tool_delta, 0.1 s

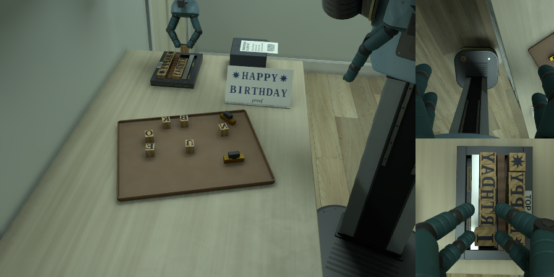R -70 547 1179, -5 90 -43, -99 0 11, 20, tips 19 -18 131, 19 18 131, -19 19 131, -19 -19 131. L 284 303 535, 0 100 0, -88 0 47, 112, tips 19 66 131, 19 -66 131, -19 -66 131, -19 66 131. Base. Camera 629, 0 61 79, 100 -1 0

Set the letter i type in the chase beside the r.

R492504506498498503501t500501500i500500500m500493499r500505499 L500499500 B500500500
